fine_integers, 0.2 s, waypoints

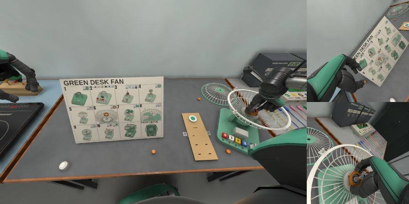R 293 -587 144, 2 1 -100, -2 -100 -1, 43, tips 15 15 125, 24 73 125, 7 73 126, -10 43 56, -22 42 51. L 417 220 340, 0 0 -100, -82 57 0, 26, tips 15 -27 124, 24 -67 125, 6 -67 125, -10 -40 66, -21 -39 59. Base. Camera 120 -26 531, 65 -23 -72, -30 -95 3
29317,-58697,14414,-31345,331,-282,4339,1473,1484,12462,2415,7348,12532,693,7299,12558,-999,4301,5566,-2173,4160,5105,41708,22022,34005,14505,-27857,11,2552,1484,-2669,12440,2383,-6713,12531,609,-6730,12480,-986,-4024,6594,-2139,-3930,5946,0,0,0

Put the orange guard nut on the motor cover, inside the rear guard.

29228,-58646,14453,-31333,295,-264,4535,1375,1339,12460,2414,7498,12529,592,7447,12552,-1010,4324,5525,-2097,4073,5181,41659,22037,34019,14504,-27860,17,2542,1496,-2649,12443,2376,-6712,12479,606,-6688,12446,-989,-4022,6599,-2103,-3951,5878,-10,-3,2
